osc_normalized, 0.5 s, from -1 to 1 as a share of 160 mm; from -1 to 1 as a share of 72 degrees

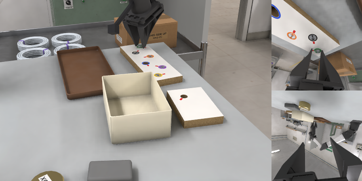R 193 -91 125, 48 84 -26, -85 37 -37, 75. L 531 480 32, 28 22 -93, -64 77 -1, 26. Camera 387 -382 363, 13 86 -49, 99 -16 -1

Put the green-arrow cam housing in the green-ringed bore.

[0.000, 0.000, 0.000, 0.000, 0.000, 0.000, -1.00, 0.009, 0.006, 0.032, 0.001, 0.002, -0.003, 0.31]
